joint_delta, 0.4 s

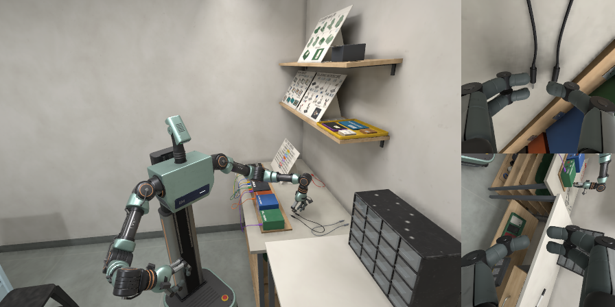R joints 34 43 86 101 -110 -66, 507 -302 1070, -1 81 -59, -1 59 81, 21, tips 0 -20 129, 12 19 130, -12 18 131. L joints 18 55 70 57 -105 66, 420 584 854, -14 -13 -98, -13 -98 15, 20, tips 0 19 129, 12 -18 130, -12 -18 131. Torso joints 689. Base. Camera 1148 -598 1800, -70 62 -35, 68 73 -8

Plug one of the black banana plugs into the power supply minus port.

Rt500500500i500500500m500500500 L507469463457529471499t500500500i500500500m500500500 B500500500
